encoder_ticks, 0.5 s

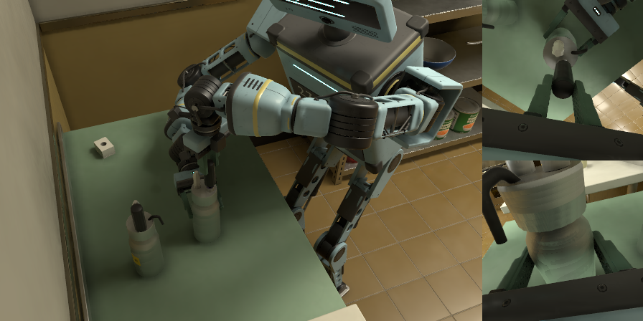R joints 66 36 -63 97 108 -23 123, 533 -8 105, 32 92 -22, 94 -33 1, 75. L joints 138 8 -106 76 117 -85 164, 523 8 281, -1 0 -100, -98 -19 1, 28. Torso joints 435. Base. Camera 988 685 1096, -46 -55 -70, -77 64 0
2802,2460,1330,3154,3279,1791,3443,75,3617,2140,846,2910,3377,1078,3913,28,435,0,0,2048

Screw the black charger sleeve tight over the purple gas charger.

2803,2459,1328,3151,3277,1790,3444,63,3598,2142,839,2920,3361,1097,3920,17,435,0,0,2048
